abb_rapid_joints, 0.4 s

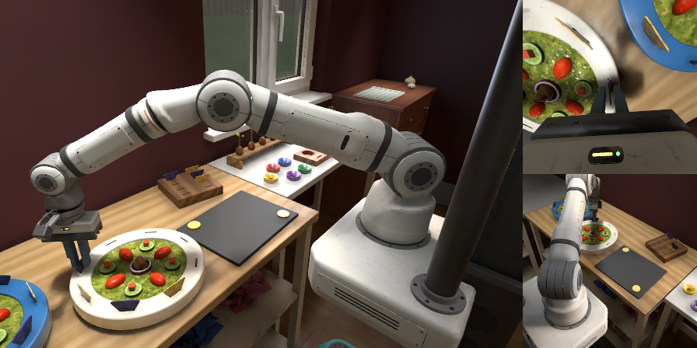R joints -43 66 54 1 60 -94, 585 489 868, -1 0 -100, 69 72 -1, 14. Torso joints 545. Base. Camera -101 689 1406, 56 -69 -45, -77 -64 3
MoveAbsJ [-42.8,65.7,54.4,0.7,60.4,-93.5], vmax, fine, tool0;
g_MoveTo 14.4;
Set_torso [544.6];
Set_base [0.0,0.0,0.0];

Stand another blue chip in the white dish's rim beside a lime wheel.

MoveAbsJ [-42.8,64.3,54.2,0.7,62.0,-93.5], vmax, fine, tool0;
Set_base [0.1,0.1,0.0];
